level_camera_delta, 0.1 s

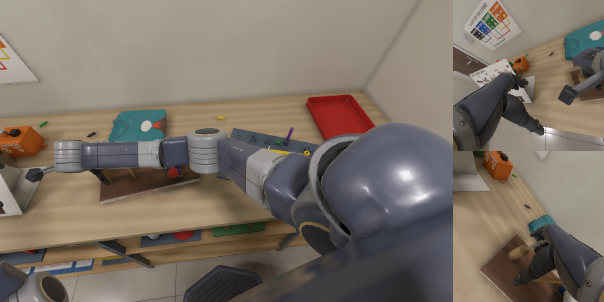R -410 573 356, 0 100 3, -50 -2 87, 71, tips 15 -12 123, 15 105 124, 6 43 77, -10 40 66, -22 39 59. L -525 416 214, 0 100 0, 57 0 -82, 96, tips 15 12 123, 21 -106 124, 4 -106 125, -13 -107 122, -28 -104 102. Base. Camera 674, 0 80 60, 100 0 0

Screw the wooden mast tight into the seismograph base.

R500500500500500500494t500508502i500497501m500501498r500500500l500500500 L500500500 B500500500
